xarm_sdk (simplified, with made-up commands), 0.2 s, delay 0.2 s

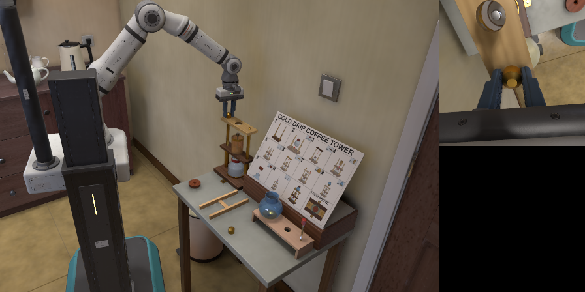R 95 -576 294, 0 0 -100, -12 99 0, 24. Base. Camera -1246 -141 929, 83 -25 -49, -27 -96 3
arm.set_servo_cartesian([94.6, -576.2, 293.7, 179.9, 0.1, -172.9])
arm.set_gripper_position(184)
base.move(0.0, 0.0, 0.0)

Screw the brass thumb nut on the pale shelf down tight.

arm.set_servo_cartesian([94.9, -576.2, 293.4, 179.8, 0.1, -218.5])
arm.set_gripper_position(124)
